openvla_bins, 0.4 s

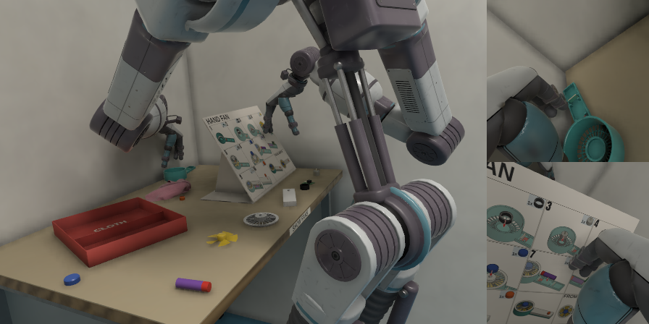R 132 -114 1280, 8 97 21, -61 -12 79, 119, tips 21 -14 152, 30 130 154, 6 130 155. L -288 -11 1473, -8 96 27, -26 24 -94, 114, tips 21 9 153, 30 -125 155, 6 -125 155. Base. Camera 358, -8 -97 -21

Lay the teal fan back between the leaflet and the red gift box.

128 128 128 128 128 128 255 128 128 128 128 128 128 128 128 128 133 150 136 128 128 128 243 128 128 128 128 128 128 128 128 128 128 128 128
